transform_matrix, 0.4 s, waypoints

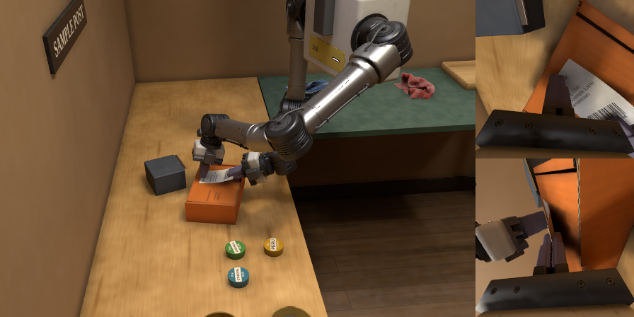R 425 17 94, 80 -49 -34, -29 18 -94, 0. L 509 -33 94, 29 -6 -96, -93 24 -29, 0. Base. Camera 936 1308 985, -33 -79 -51, -92 39 -2
right matrix: -0.519 -0.293 0.803 0.425 -0.855 0.177 -0.488 0.017 0.001 -0.939 -0.343 0.094; gripper: 0.000
left matrix: -0.247 -0.926 0.287 0.509 -0.969 0.241 -0.056 -0.033 -0.017 -0.292 -0.956 0.094; gripper: 0.000
base: 0.000 0.000 0.000

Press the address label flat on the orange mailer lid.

right matrix: -0.519 -0.294 0.803 0.426 -0.855 0.177 -0.488 0.016 0.001 -0.939 -0.343 0.094; gripper: 0.013
left matrix: -0.246 -0.926 0.287 0.509 -0.969 0.240 -0.058 -0.033 -0.015 -0.292 -0.956 0.081
